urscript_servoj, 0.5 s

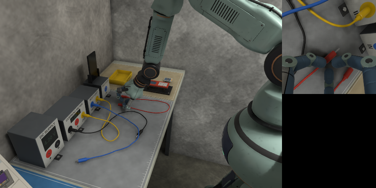R joints 23 55 108 -33 -21 76, 542 -196 21, 53 -4 -85, 36 -89 27, 13, tips 0 -14 132, 12 7 132, -13 8 132. Torso joints 316. Base. Camera 210 597 625, 25 -80 -54, -95 -30 0
servoj([0.4062, 0.9597, 1.8788, -0.5772, -0.3697, 1.3256])
rq_move(232)
set_thumb([0.000, -0.014, 0.132])
set_index([0.012, 0.007, 0.132])
set_middle([-0.013, 0.008, 0.132])
set_torso([0.316])
set_base([0.000, 0.000, 0.0000])

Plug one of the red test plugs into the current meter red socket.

servoj([0.4036, 1.0040, 1.8513, -0.5505, -0.3854, 1.2989])
rq_move(231)
set_index([0.013, 0.008, 0.133])
set_middle([-0.013, 0.008, 0.133])
set_base([0.000, 0.000, 0.0001])
